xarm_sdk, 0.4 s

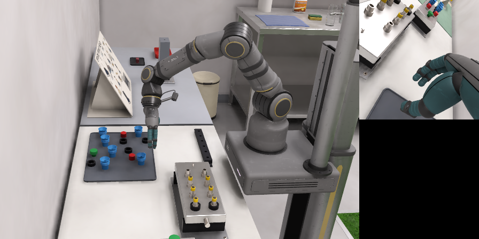R 447 7 127, -1 1 -100, 16 99 0, 37, tips 13 15 105, 20 64 105, 6 64 105. Base. Camera 546 1198 812, -14 -88 -45, -99 13 5
arm.set_servo_cartesian([446.5, 6.9, 127.1, 179.7, -0.4, 171.1])
arm.set_gripper_position(386)
arm.move_thumb(12.9, 14.6, 104.5)
arm.move_index(19.6, 63.8, 105.1)
arm.move_middle(5.7, 63.9, 104.8)
base.move(0.0, 0.0, 0.0)

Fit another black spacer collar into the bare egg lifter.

arm.set_servo_cartesian([501.5, -96.3, 90.7, 179.9, 0.0, 158.9])
arm.set_gripper_position(388)
arm.move_thumb(13.0, 14.8, 104.5)
arm.move_index(19.6, 64.1, 105.6)
arm.move_middle(5.8, 64.0, 104.8)
base.move(-0.2, 0.1, 0.0)
